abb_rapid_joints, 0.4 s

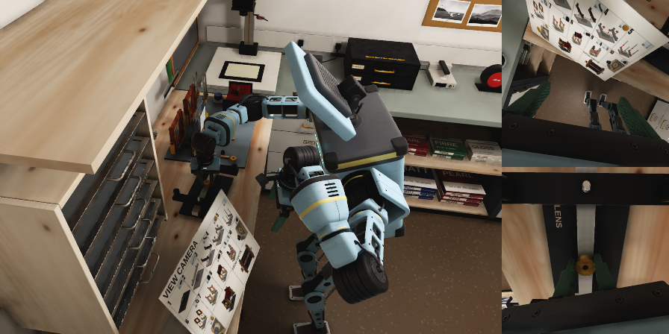R joints 96 21 -83 80 80 -92 -30, 539 -99 80, 0 0 -100, 100 -4 0, 27. L joints 143 68 -83 132 115 -104 67, 317 290 352, 26 0 -97, 0 -100 0, 110. Torso joints 478. Base. Camera 440 989 1175, -5 -73 -68, -100 4 3
T_ROB_R: MoveAbsJ [96.2,21.2,-82.9,79.9,80.1,-91.6,-29.8], vmax, fine, tool0;
T_ROB_R: g_MoveTo 27.1;
T_ROB_L: MoveAbsJ [143.4,68.5,-82.9,132.2,115.0,-104.3,67.3], vmax, fine, tool0;
T_ROB_L: g_MoveTo 110.0;
Set_torso [478.4];
Set_base [0.0,0.0,0.0];

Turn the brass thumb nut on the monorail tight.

T_ROB_R: MoveAbsJ [94.6,21.2,-80.4,80.2,78.1,-93.5,22.2], vmax, fine, tool0;
T_ROB_R: g_MoveTo 20.4;
T_ROB_L: MoveAbsJ [143.5,68.5,-82.8,132.2,115.1,-104.3,67.5], vmax, fine, tool0;
Set_base [-0.1,-0.1,0.0];
